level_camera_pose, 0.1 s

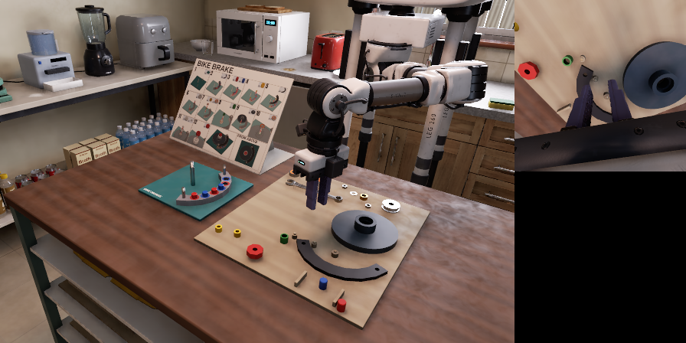R 138 425 681, 0 100 0, 80 0 60, 23. Base. Camera 536, 1 46 89, 100 -2 0
R535606420500600500580500560023 B500500500

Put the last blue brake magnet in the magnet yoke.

R547606411500600500563500577023
